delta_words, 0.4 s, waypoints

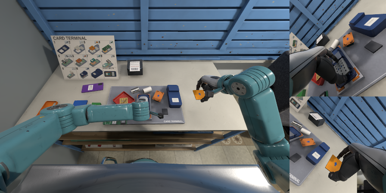R 265 402 304, 0 100 1, -1 -1 100, 34, tips 14 13 124, 15 80 125, 7 43 68. L -5 551 300, -1 100 2, 2 2 -100, 34, tips 15 -13 124, 15 -80 126, 6 -45 63. Base. Head 0 54. Camera 599, 0 81 58, 100 0 0

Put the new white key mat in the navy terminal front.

R close 15t500504500i500496500m500500500 L right 0 close 3t500500500i500500500m500500500 B500500500
